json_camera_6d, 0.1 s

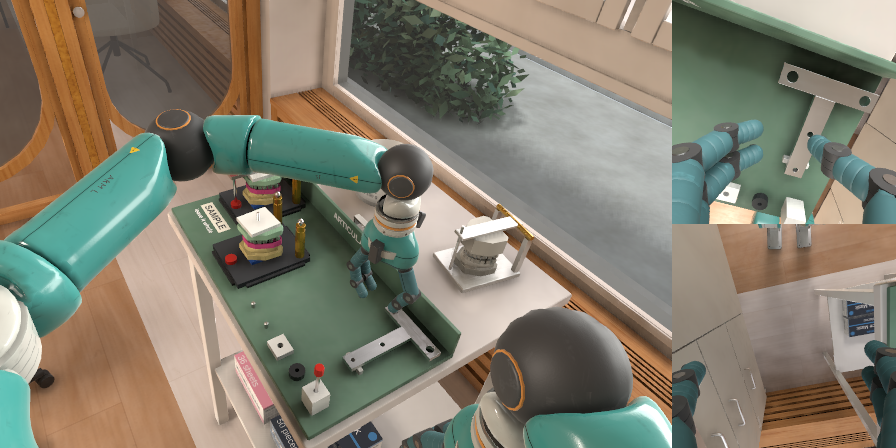R 111 262 435, -7 76 65, -40 -62 68, 126, tips 0 -75 146, 12 74 147, -12 74 147. L 70 112 784, -8 76 64, 74 48 -47, 36, tips 0 28 145, 12 -25 146, -12 -25 146. Camera 1553, 7 -76 -65
{"right": {"position": [0.111, 0.262, 0.435], "rotation": [-0.912, 0.215, -0.349, -0.404, -0.615, 0.677], "gripper": 0.126, "thumb": [0.000, -0.075, 0.146], "index": [0.012, 0.074, 0.147], "middle": [-0.012, 0.074, 0.147]}, "left": {"position": [0.070, 0.112, 0.784], "rotation": [0.667, -0.439, 0.602, 0.741, 0.475, -0.474], "gripper": 0.036, "thumb": [0.000, 0.028, 0.145], "index": [0.012, -0.025, 0.146], "middle": [-0.012, -0.025, 0.146]}}

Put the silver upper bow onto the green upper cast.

{"right": {"position": [0.111, 0.262, 0.435], "rotation": [-0.912, 0.215, -0.350, -0.405, -0.616, 0.676], "gripper": 0.126, "thumb": [0.000, -0.075, 0.146], "index": [0.012, 0.074, 0.147], "middle": [-0.012, 0.074, 0.147]}, "left": {"position": [0.096, 0.146, 0.784], "rotation": [0.807, -0.339, 0.484, 0.586, 0.557, -0.588], "gripper": 0.036, "thumb": [0.000, 0.028, 0.146], "index": [0.012, -0.027, 0.146], "middle": [-0.012, -0.027, 0.146]}}
